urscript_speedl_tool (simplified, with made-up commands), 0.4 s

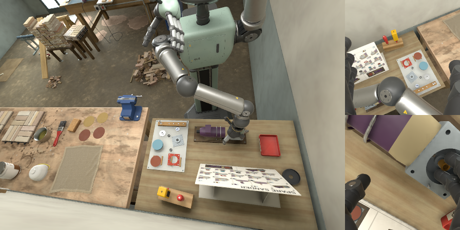R 152 1019 383, -11 99 0, 84 9 54, 88, tips 0 -55 145, 23 62 147, 0 51 147, -23 102 130. L -122 380 507, -35 61 -71, -83 15 53, 126, tips 0 76 145, 23 -74 147, 0 -74 147, -23 -74 147. Base. Camera 1087, -18 85 49, 98 21 0

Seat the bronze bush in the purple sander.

right: speedl(in_tool([0.000, 0.001, 0.009, 0.00, 0.00, 0.00]), a=5)
right: rq_move(73)
right: set_thumb([0.000, 0.000, 0.000])
right: set_index([0.000, 0.000, 0.000])
right: set_middle([0.000, 0.000, 0.000])
right: set_ring([0.000, 0.000, 0.000])
left: speedl(in_tool([0.000, 0.000, 0.000, 0.00, 0.00, 0.00]), a=5)
left: rq_move(0)
left: set_thumb([0.000, 0.000, 0.000])
left: set_index([0.000, 0.000, 0.000])
left: set_middle([0.000, 0.000, 0.000])
left: set_ring([0.000, 0.000, 0.000])
set_base([0.000, 0.000, 0.000])
